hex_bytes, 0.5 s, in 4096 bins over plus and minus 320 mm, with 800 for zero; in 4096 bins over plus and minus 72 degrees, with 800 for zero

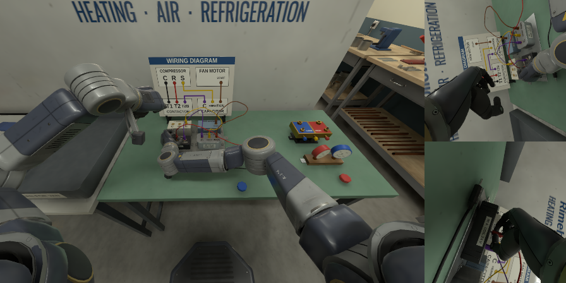R -170 514 493, 40 41 82, -89 -4 46, 0, tips 16 36 106, 18 57 109, 7 45 63, -10 43 56, -22 41 51. L -222 301 401, -51 72 46, -75 -11 -66, 15, tips 17 -26 106, 17 -68 108, 6 -44 74, -9 -40 66, -21 -38 59. Base. Camera 570, 0 74 67, 100 0 0

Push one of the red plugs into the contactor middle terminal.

8257FB8127FE805806FFF800800800800800800800800800800800800800800800800800800800800800D63800800800800800800800800800800800800800800800800800800
